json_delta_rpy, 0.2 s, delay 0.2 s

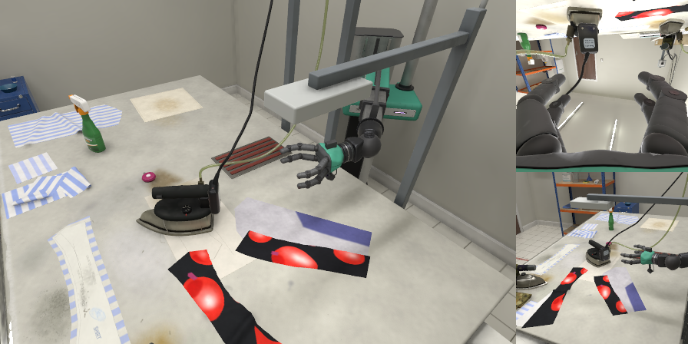R 836 -329 182, 47 -88 -11, 88 47 0, 106, tips 18 -61 147, 18 61 147, -18 61 147, -18 -61 147. Camera 1549 -311 713, -78 -13 -61, -17 99 0

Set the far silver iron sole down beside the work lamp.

{"arm": {"position": {"x": 0.0, "y": -0.1, "z": -19.9}}}
